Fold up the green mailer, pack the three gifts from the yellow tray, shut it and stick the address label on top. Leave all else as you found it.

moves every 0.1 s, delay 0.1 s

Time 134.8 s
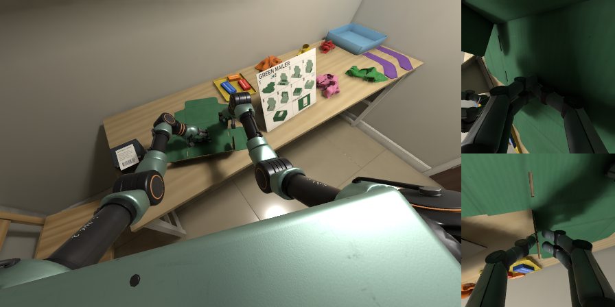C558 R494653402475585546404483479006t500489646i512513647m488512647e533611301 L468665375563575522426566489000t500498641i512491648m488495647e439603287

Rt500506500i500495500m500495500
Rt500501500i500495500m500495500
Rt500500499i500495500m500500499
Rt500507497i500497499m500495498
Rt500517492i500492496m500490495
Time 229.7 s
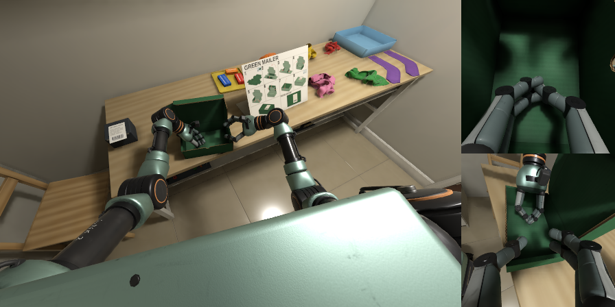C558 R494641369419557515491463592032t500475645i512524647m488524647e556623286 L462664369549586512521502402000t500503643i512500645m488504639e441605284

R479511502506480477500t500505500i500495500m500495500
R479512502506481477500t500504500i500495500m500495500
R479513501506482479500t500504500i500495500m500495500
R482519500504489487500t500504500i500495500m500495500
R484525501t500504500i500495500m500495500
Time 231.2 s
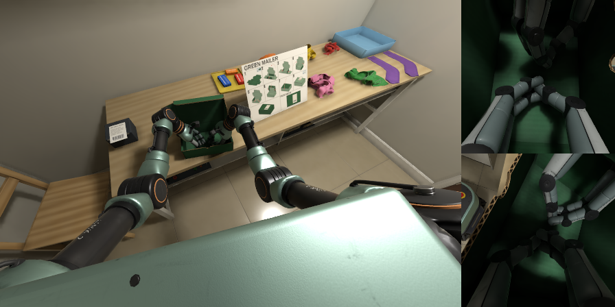C558 R476663370445584501445463575000t500495644i512505647m488507645e532615296 L462664370549586513521503402000t500502643i512500645m488503639e441605285

Rt500520488i500481490m500481492 L501520492
Rt500518489i500483491 L499506493
Rt500515491 L497489493
L494473495m500510496
Rm500484495 L491458499
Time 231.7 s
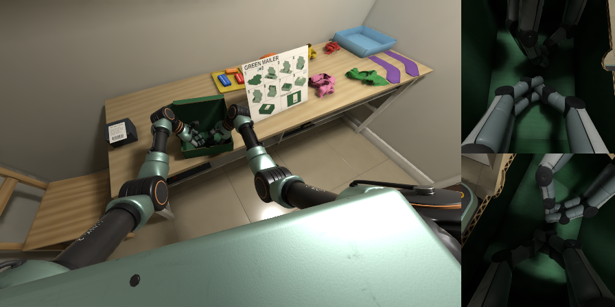C558 R476663370445584501445463575000t500500642i512501645m488504643e533615294 L461660367549587510521500402000t500502643i512500645m488503642e442607282

L486455495
L481456492501499498500m500509496
Rt500510494i500489494m500488497 L469471488506495490500t500489493i500508495m500503498
Rt500503498i500494497m500493499 L459487485512490480500t500499499i500498499m500494502
Rt500497501i500499500m500498502 L455494480515488475500t500516502i500483502m500479505
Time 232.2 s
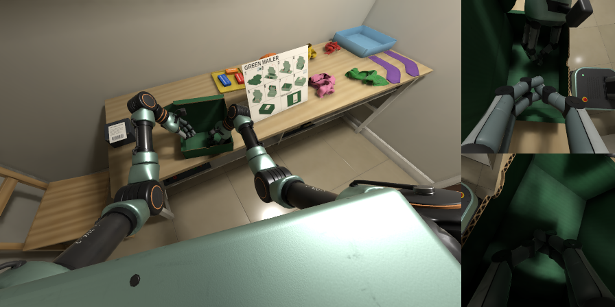C558 R476663370445584501445463575000t500499642i512501645m488504643e532615294 L449640363556580519527504404000t500503643i512500645m488503642e430613273

Rt500495502i500501501m500500503 L459495479516488475500t500509502i500490502m500487505
L464497489514489477500t500515502i500485502m500481505
Rt500497501 L467500502512490480500t500505501i500494501m500493501
Rm500500502 L468502519510491484500t500512500i500488500m500488500
L469505532508493487500t500503500i500496500m500496500
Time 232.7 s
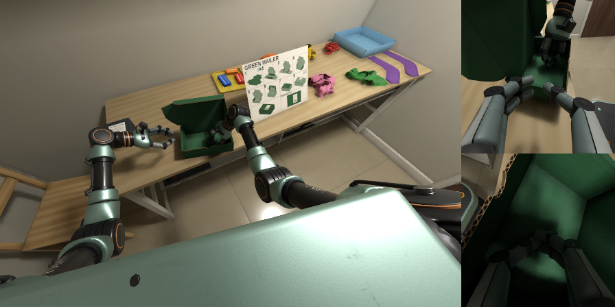C558 R476663370446584501445463575000t500495643i512503646m488505644e533615295 L430637358575544549549513414017t500518646i512484647m488484647e410618256

Rt500507497i500494497m500493500 L473504538507494490500t500510500i500490500m500490500
Rt500515492i500487493m500487496 L479503538505495492500t500512500i500488500m500488500
Rt500518489i500484491m500484494 L487502536503497495500
L495501533m500493500
Rt500515491 L506501524
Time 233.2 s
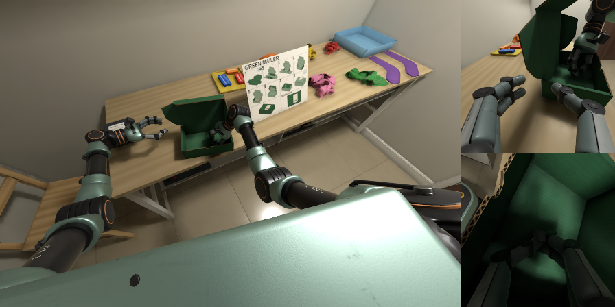C558 R476663370446584501445463575000t500499641i512501645m488504642e533615294 L418638377577526559557513419047t500533646i512469647m488469647e408603276

L518501511
L524502504
L526501502
L523501495500499501500
Rt500508495i500491495m500490498 L515501482500497501500
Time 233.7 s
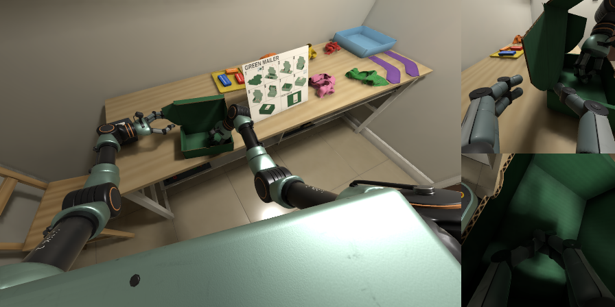C558 R476663370445584501445463575000t500500641i512500645m488504642e533615294 L428638382576527559558513419049t500534646i512468647m488467647e413608274

Rt500502499i500496498m500495501 L514502473501496500500
Rt500496501i500501500m500500503 L515501473502495500500
Rt500495502i500502501m500501503 L521501479502493500500
L528501485503491500500
Rt500497501 L535501492504489500500i500503499m500503499
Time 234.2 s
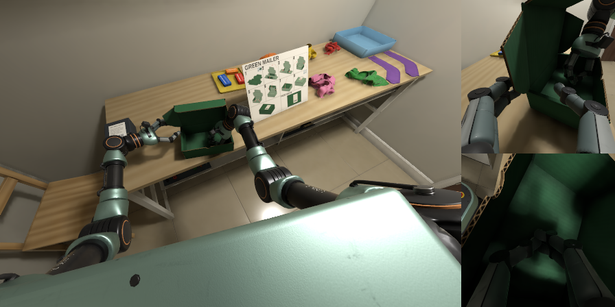C558 R476663370446584501445463575000t500496643i512502646m488504643e533615294 L436638369569527567566515426053t500534646i512464647m488465647e421623253

Ri500501500 L537501500504488501500i500505499m500503499
L536500509504489502500i500507499
Rt500507497i500494497m500493500 L533500518503490504500i500510499
Rt500515492i500487493m500487497 L524502523502493504500i500510499m500499500
Rt500518490i500484492m500484495 L513501524501497502500
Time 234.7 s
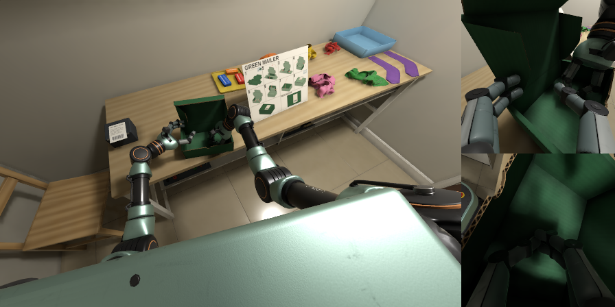C558 R476663370446584501445463575000t500497642i512502646m488505643e533615295 L452638372552524582579522443050t500534646i512467646m488468646e440627249

Ri500485492 L505501524
L503501523i500500501
Rm500484495 L502501508i500497501m500499501
Ri500485492 L501501485i500496501
L495501472
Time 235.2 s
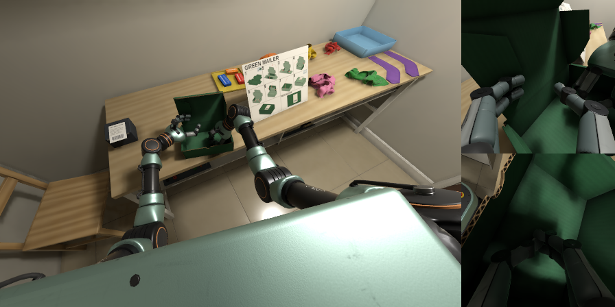C558 R476663370445584501445463575000t500500641i512501645m488504643e533615294 L454638379551524583580524444048t500534646i512470646m488469646e441626252

Rt500509495i500490495m500489498 L486501471m500498501
Rt500502499i500495498m500494500 L473500474498505499500i500498500
Rt500496501i500501500m500499502 L463499478496514496500i500498500
Rt500495502i500502501m500500503 L464493475496514496500i500499500
L477486466m500501499
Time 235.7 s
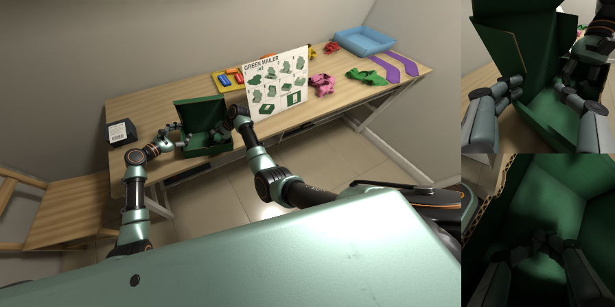C558 R476663370445584501445463575000t500497642i512502646m488505643e533615295 L441638364561525575573519435050t500534646i512467646m488466647e423627243

Rt500497501 L492487470
Rm500501503 L500494487
hold
Rm500499502
Rt500503499i500497498m500495501 L500501502
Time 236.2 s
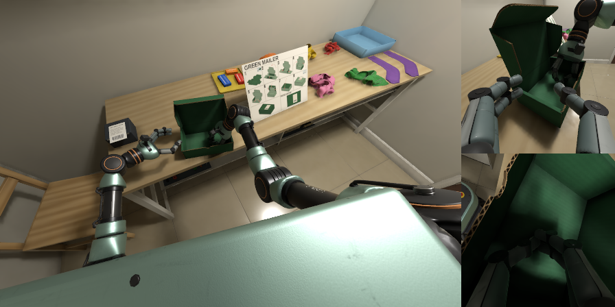C558 R476663370446584501445463575000t500495643i512503646m488506644e533615295 L437634354563525573572518432050t500534646i512467646m488467646e419627235

R506506498t500512494i500490494m500489497 L501498493498502503500
R507489498t500519489i500484490m500484494 L503495479496506508500
R511470499t500517490i500485491m500483492 L503492469494508511500
R515452499m500486493 L503490464494508512500
R522450492501499501500i500486493 L503490462494508512500
